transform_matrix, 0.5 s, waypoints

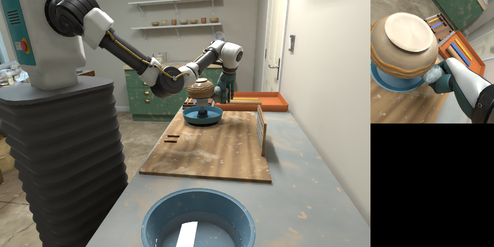R 518 -390 114, -18 -12 -98, 73 65 -21, 0, tips 17 46 122, 22 59 125, 4 56 125, -13 51 122, -28 54 109. Base. Camera -405 -890 412, 73 58 -36, 60 -80 -5
matrix: -0.657 0.733 -0.176 0.518 0.753 0.647 -0.119 -0.390 0.027 -0.210 -0.977 0.114; gripper: 0.000; thumb: 0.017 0.046 0.122; index: 0.022 0.059 0.125; middle: 0.004 0.056 0.125; ring: -0.013 0.051 0.122; little: -0.028 0.054 0.109
base: 0.000 0.000 0.000

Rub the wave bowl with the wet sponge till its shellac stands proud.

matrix: -0.811 0.573 -0.113 0.560 0.584 0.791 -0.184 -0.353 -0.016 -0.215 -0.977 0.126; thumb: 0.018 0.067 0.111; index: 0.020 0.041 0.118; middle: 0.004 0.048 0.121
base: 0.000 0.000 0.001
